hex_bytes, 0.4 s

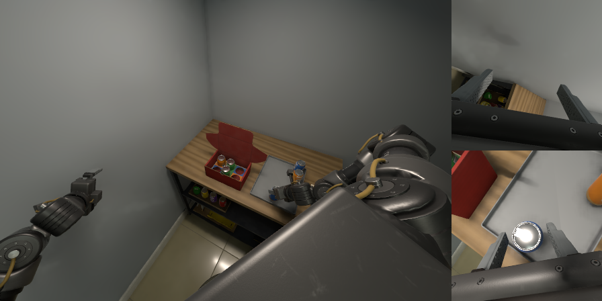R 265 724 417, -15 82 55, 97 0 26, 66. L -490 523 321, -30 55 78, 18 -77 61, 110. Base. Head -31 46. Camera 815, 0 72 69, 100 0 0

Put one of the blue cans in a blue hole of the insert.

7FE7FA7F5800800800821800800800800800800000800800800800800
